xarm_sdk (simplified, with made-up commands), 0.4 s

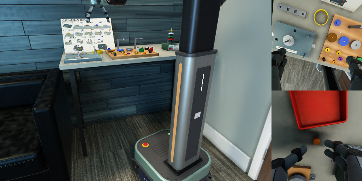R 397 -508 898, 0 5 -100, 3 100 5, 37, tips 0 -30 146, 12 25 147, -12 24 147. L 563 238 1105, 0 0 -100, 0 -100 0, 126, tips 0 75 145, 12 -74 147, -12 -74 147. Base. Camera -677 709 1124, 78 -49 -39, -53 -85 -1
right.set_servo_cartesian([397.1, -508.2, 897.7, 177.2, 0.1, 178.2])
right.set_gripper_position(249)
right.move_thumb(0.0, -29.7, 146.0)
right.move_index(11.5, 24.6, 146.6)
right.move_middle(-11.5, 24.2, 146.9)
left.set_servo_cartesian([563.1, 238.3, 1105.3, -179.8, 0.0, 0.0])
left.set_gripper_position(850)
left.move_thumb(0.0, 75.2, 145.4)
left.move_index(11.5, -74.1, 146.5)
left.move_middle(-11.5, -74.1, 146.5)
base.move(0.0, 0.0, 0.0)

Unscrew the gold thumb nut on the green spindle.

right.set_servo_cartesian([416.0, -479.8, 953.8, 176.0, 2.1, 163.0])
right.set_gripper_position(226)
right.move_thumb(0.0, -26.6, 145.4)
right.move_index(11.5, 25.1, 146.5)
right.move_middle(-11.5, 24.5, 146.8)
left.set_servo_cartesian([562.4, 238.9, 1105.3, -179.9, -0.1, 0.0])
base.move(0.0, 0.1, 0.0)
